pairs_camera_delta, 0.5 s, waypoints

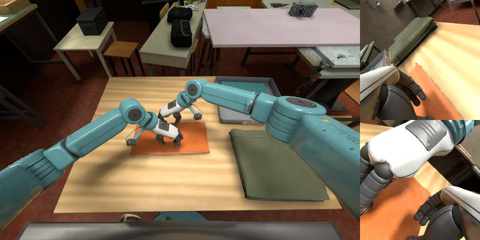R -43 15 647, 0 57 82, -100 0 0, 30, tips 15 24 124, 21 69 125, 4 70 125. L -43 95 592, 0 57 82, -100 0 0, 30, tips 15 -24 124, 21 -70 125, 4 -69 125. Base. Head 0 55. Camera 1302, 0 -57 -82

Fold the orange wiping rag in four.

R: position x=-1 y=+15 z=+18 grip=-1 thumb thumb_x=+0 thumb_y=+0 thumb_z=+0 index index_x=+0 index_y=+0 index_z=+0 middle middle_x=+0 middle_y=+0 middle_z=+0 | L: position x=+0 y=+17 z=+18 thumb thumb_x=+0 thumb_y=+0 thumb_z=+0 index index_x=+0 index_y=+0 index_z=+0 middle middle_x=+0 middle_y=+0 middle_z=+0 | base forward=+0 left=+0 turn_left=+0.0 | head pan=-0.1 tilt=+0.0
